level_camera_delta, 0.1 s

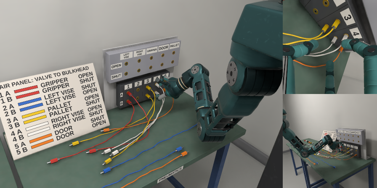R 133 614 1093, -37 58 73, 65 -40 65, 53, tips 0 -35 152, 31 18 153, -30 17 153. Base. Camera 739, 2 50 86, 100 -5 0

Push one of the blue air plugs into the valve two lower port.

R530494479501531500500t500500500i500500500m500500500
